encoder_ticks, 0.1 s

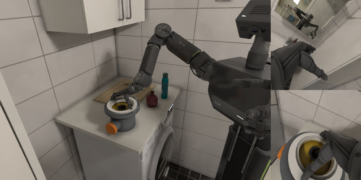R joints -34 129 11 125 -130 57 -36, 497 -354 1032, 31 13 -94, 52 -85 5, 81, tips 16 -32 88, 18 110 90, 5 112 89, -9 113 86, -26 105 70. L joints 10 107 31 137 61 -58 159, 451 253 1393, 78 -62 -12, -61 -79 9, 81, tips 13 10 103, 18 -89 104, 3 -89 105, -11 -90 102, -24 -88 86. Torso joints 761. Base. Camera 704 413 1538, -32 -83 -46, -93 38 -3
1664,3517,2174,3466,568,2693,1644,81,16,-32,88,18,110,90,5,112,89,-9,113,86,-26,105,70,2160,3266,2395,3605,2740,1392,3857,81,13,10,103,18,-89,104,3,-89,105,-11,-90,102,-24,-88,86,761,0,0,2048

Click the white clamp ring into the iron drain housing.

1701,3519,2167,3473,602,2694,1619,81,7,-30,89,18,110,89,-1,107,93,-14,107,90,-26,105,69,2161,3268,2397,3603,2744,1393,3855,81,13,10,103,18,-89,104,3,-89,105,-11,-90,102,-24,-88,86,761,0,0,2048
